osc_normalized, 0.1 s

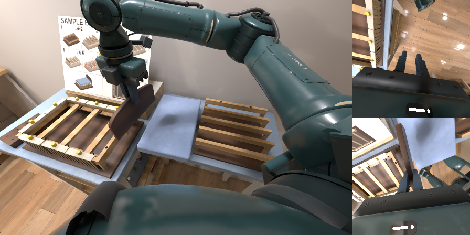R 441 -45 207, 0 -1 -100, -76 -64 1, 10. L 325 296 207, 0 0 -100, -79 62 0, 24. Base. Head -24 47. Camera 102 -33 467, 62 -28 -73, -41 -91 0

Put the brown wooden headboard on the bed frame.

[0.014, 0.128, -0.016, 0.000, 0.000, 0.060, 1.00, 0.000, 0.000, 0.000, 0.000, 0.000, 0.000, 0.56, 0.000, 0.000, 0.000, 0.000, 0.000]
